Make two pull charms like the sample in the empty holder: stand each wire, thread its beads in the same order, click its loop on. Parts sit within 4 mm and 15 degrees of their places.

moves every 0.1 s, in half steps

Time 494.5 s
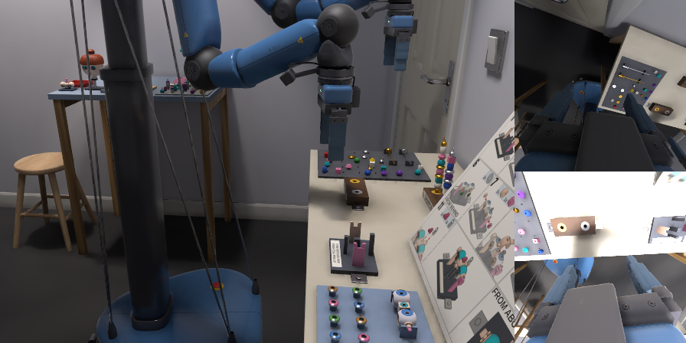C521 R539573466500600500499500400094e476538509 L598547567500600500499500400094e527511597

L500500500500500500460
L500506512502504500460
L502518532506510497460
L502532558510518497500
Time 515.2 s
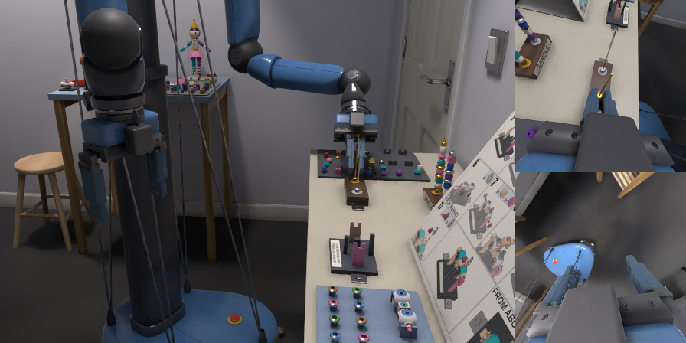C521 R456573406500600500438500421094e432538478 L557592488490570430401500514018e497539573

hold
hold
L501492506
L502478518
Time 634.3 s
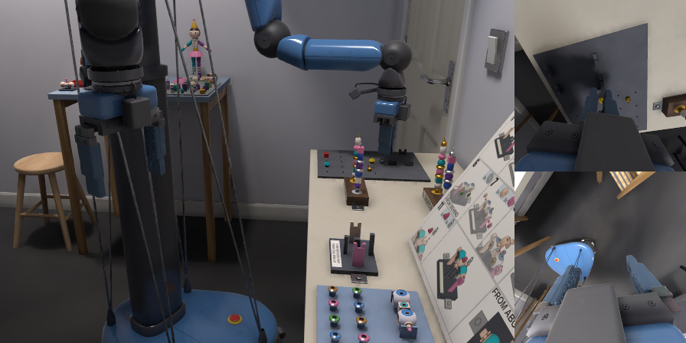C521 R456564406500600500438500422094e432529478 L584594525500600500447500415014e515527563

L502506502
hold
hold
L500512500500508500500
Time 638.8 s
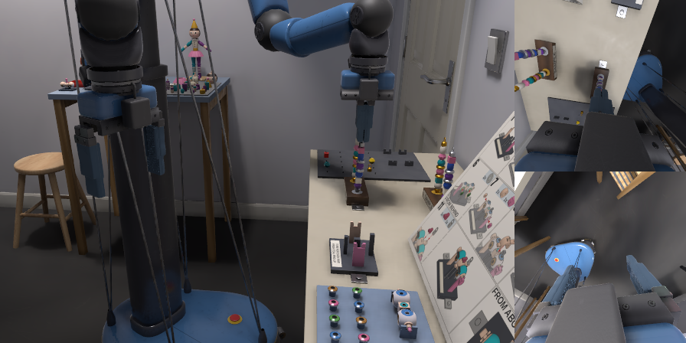C521 R456564406500600500438500422094e432529478 L555569470501600500401501513000e515521539

L498518502
L500522502
L500526502
L501524504
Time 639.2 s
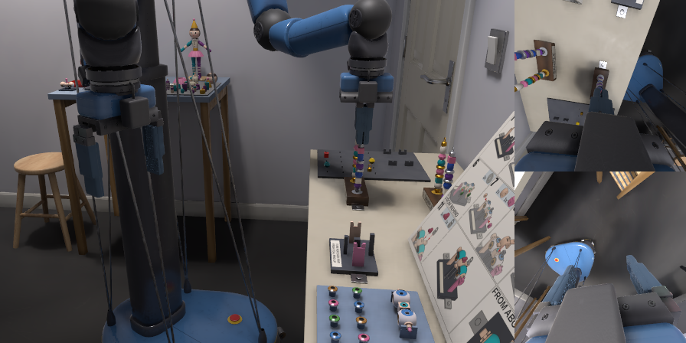C521 R456564406500600500438500422094e432529478 L555570470501600499401501513001e515521539

hold
hold
L501512504
L501504504
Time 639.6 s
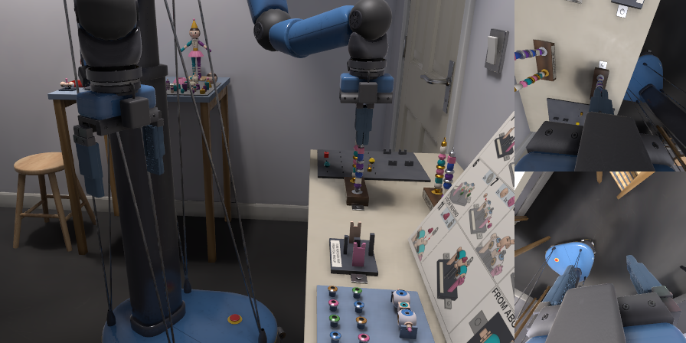C521 R456564406500600500438500422094e432529478 L555570470501600500401501513000e515521539

L500498502
L500492500
hold
L498494502
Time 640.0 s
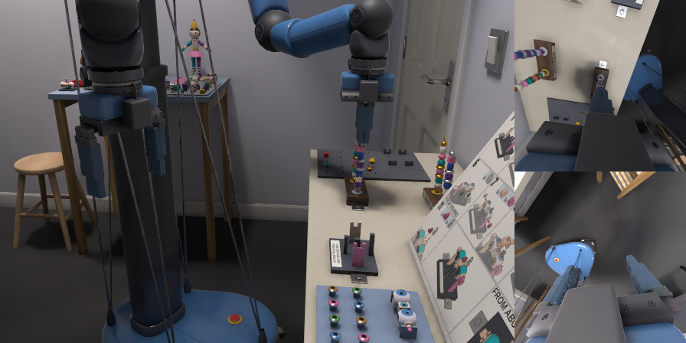C521 R456564405500600500438500421094e432529478 L555569470500600500401500513000e515521539

hold
hold
L500504500
L500506500
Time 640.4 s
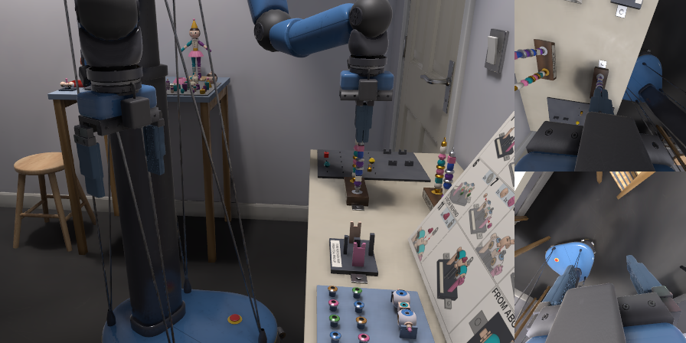C521 R456564406500600500438500422094e432529478 L555569470500600499401501513000e515521539

hold
L500500502500500500514
hold
hold
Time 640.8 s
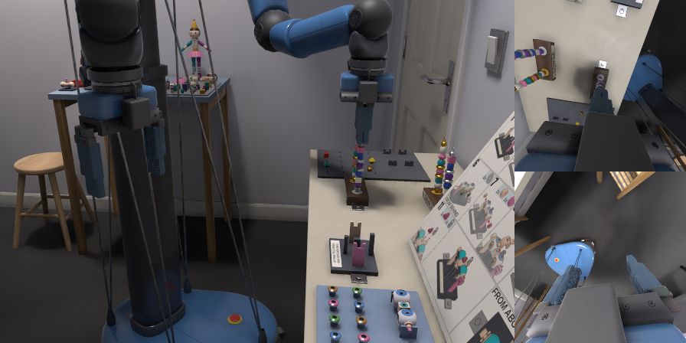C521 R456564406500600500438500422094e432529478 L555570470500600499401500513000e515521540

L500500500
hold
hold
hold
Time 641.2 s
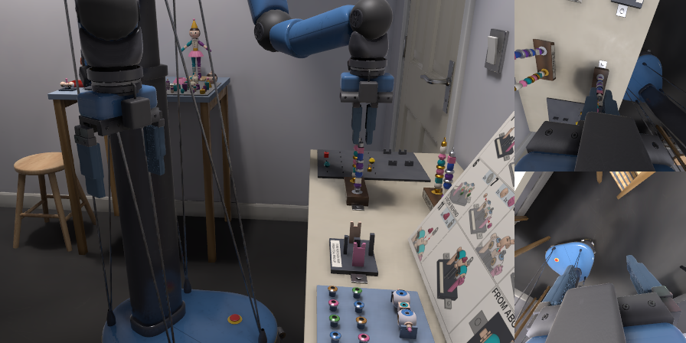C521 R456564406500600500438500422094e432529478 L555570470500600500401500513014e515521539

hold
L501480504500498500500
L504466512500494500500
L514474530500480500500
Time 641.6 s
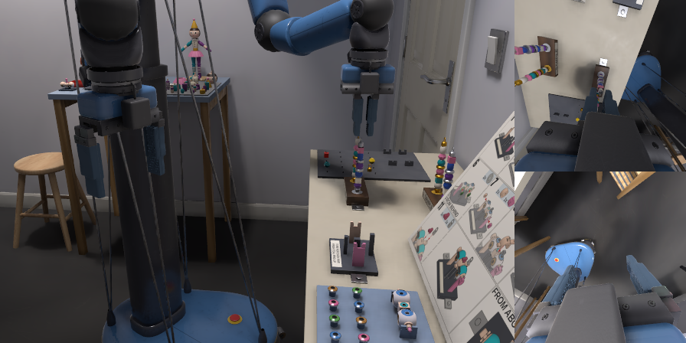C521 R456564406500600500438500422094e432529478 L556566471500600499401501511014e515521540

L524492553500466500500
L532508570500452500500
L537520580500444502500
L538534582500440502500
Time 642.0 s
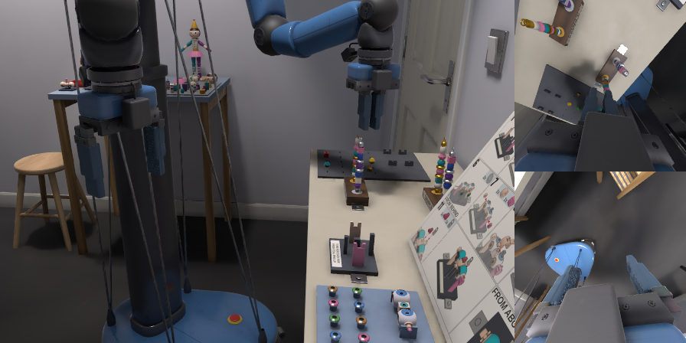C521 R456564406500600500438500421094e432529478 L563568488500600499404500471014e515524548

L535544578502438500500
L532556570502440500500
L529566567500440500500
L527572563500440500500
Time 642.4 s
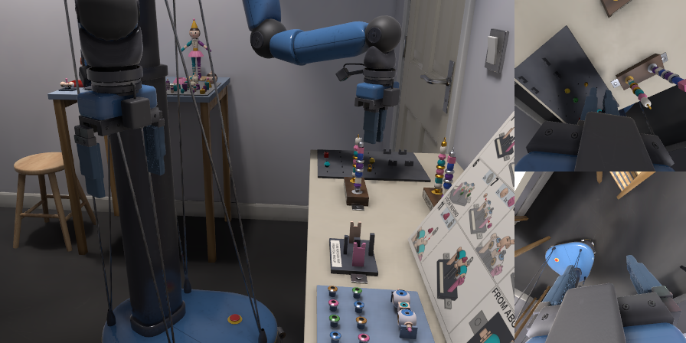C521 R456564406500600500438500422094e432529478 L570581504499600500428499431014e512527557

L526572557502444498500
L518566542502460498500
L510550525500478500500
L503526510500490500500
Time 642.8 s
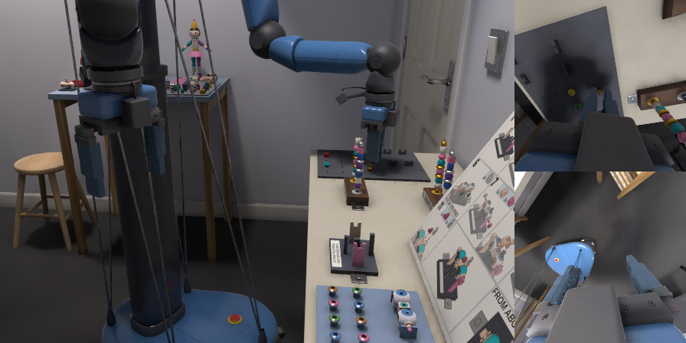C521 R456564406500600500438500422094e432529478 L574593511499600500447500415014e512528561

L502508502
hold
hold
L500506500500498500500
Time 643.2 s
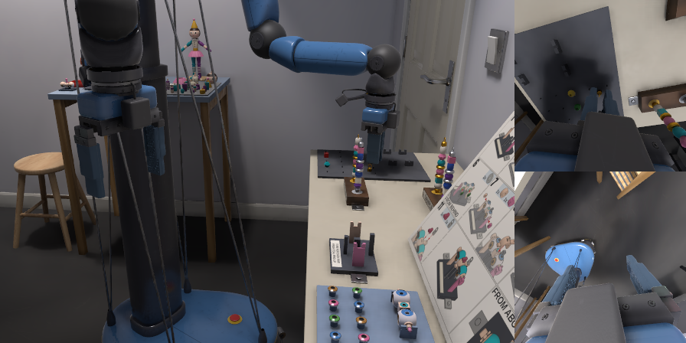C521 R456564406500600500438500422094e432529478 L574595511500600500449500414014e512528561

L500516500500494500500
L500520500500492500500
L500518500500494498500
hold
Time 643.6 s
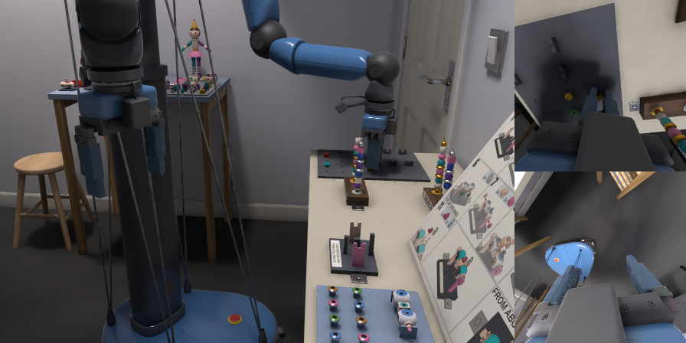C521 R456564406500600500438500422094e432529478 L574598511500600500453500412014e512528561

hold
L500500500
L500500500500500500486
hold
hold
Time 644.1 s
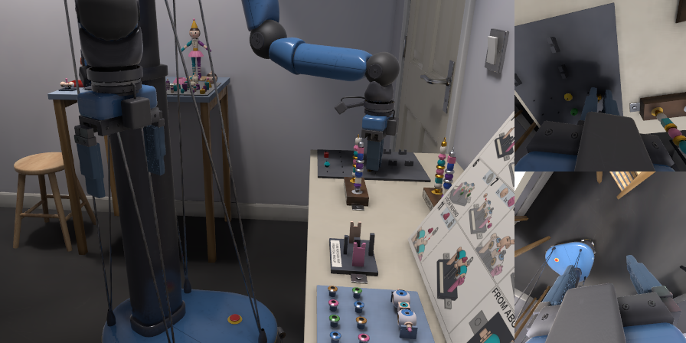C521 R456564406500600500438500422094e432529478 L574599511501600500453500412014e512528561

hold
hold
hold
hold
hold
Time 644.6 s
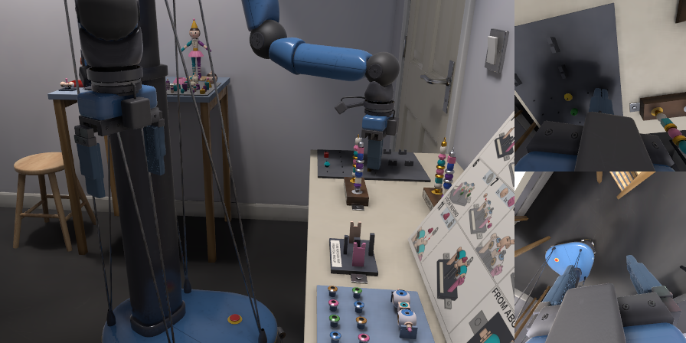C521 R456564406500600500438500422094e432529478 L574599511501600500453500412000e512528561

L498478498500502500500
L495456495500506500500
L490446485500522500500
L483444476500540502500
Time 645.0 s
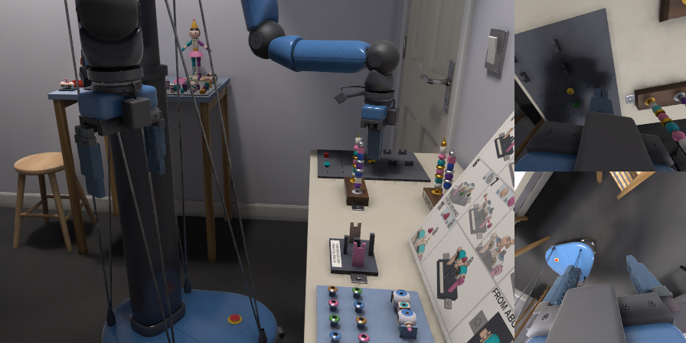C521 R456564406500600500438500422094e432529478 L573592510501600500449500414000e511528561

L479440467500552502500
L476438461500556500500
L474436459500558500500
L474436461500560500500
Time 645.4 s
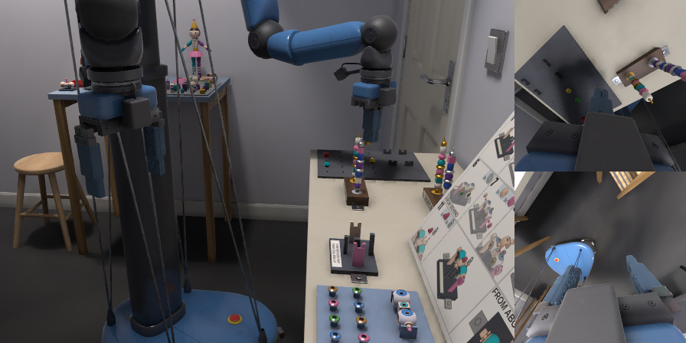C521 R456564406500600500438500422094e432529478 L568577502500600500416500445000e511527558

L476436461500560502500
L474442459500558502500
L469456454500558500500
L469472452500556500500
